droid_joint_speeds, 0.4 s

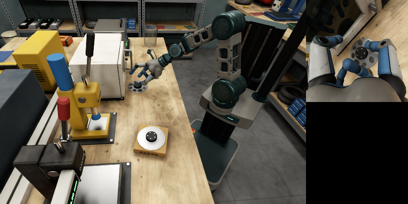R joints -12 112 14 125 -36 7 143, 339 -415 53, 49 -54 -68, -46 50 -73, 21, tips 0 -64 158, 41 0 158, 0 -24 99, -41 0 158. Torso joints 512. Camera 925 160 631, -57 -46 -68, -65 76 3

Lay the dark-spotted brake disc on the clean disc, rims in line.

[0.02, -0.05, 0.20, 0.02, 0.03, -0.20, -0.11, 0.87, 0.000, 0.000, 0.000, 0.000, 0.000, 0.000, 0.000, 0.000, 0.000, 0.000, 0.000, 0.000, 0.000]
